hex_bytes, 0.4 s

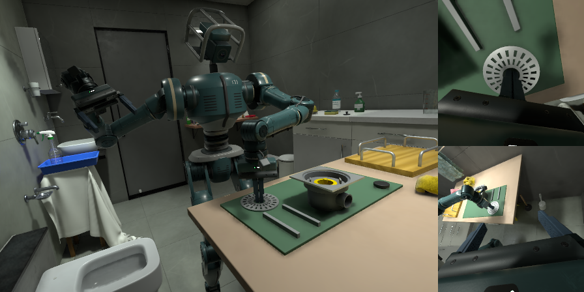R -301 17 611, 67 62 -39, -67 30 -68, 110. L 93 299 601, 1 100 0, -99 1 15, 1. Base. Camera 322, -2 20 98, 99 10 0

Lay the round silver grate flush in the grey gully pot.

8008008008008008000008037FF816800800800D86800800800
